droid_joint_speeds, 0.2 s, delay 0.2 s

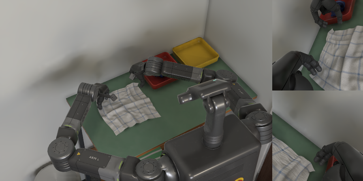R joints 75 16 -69 76 38 -74 52, 640 -34 64, 3 0 -100, 100 9 3, 46, tips 15 16 124, 23 77 125, 6 77 125, -10 40 66, -22 39 60. L joints 84 45 -82 89 81 -51 1, 588 170 77, 3 -1 -100, -75 66 -3, 46, tips 15 -16 124, 24 -77 125, 6 -77 125, -10 -40 67, -21 -39 60. Torso joints 241. Base. Camera -581 574 1588, 58 -29 -76, -45 -89 -1

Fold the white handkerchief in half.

[-0.09, 0.20, 0.03, 0.62, -0.07, -0.34, 0.29, 0.52, 0.000, 0.000, 0.000, 0.000, 0.000, 0.000, 0.000, 0.000, 0.000, 0.000, 0.000, 0.000, 0.000, 0.000, 0.000, -0.02, 0.04, 0.00, 0.37, -0.66, -0.26, 1.11, 0.52, 0.000, 0.000, 0.000, 0.000, 0.000, 0.000, 0.000, 0.000, 0.000, 0.000, 0.000, 0.000, 0.000, 0.000, 0.000, -0.001, 0.000, 0.000, 0.00]
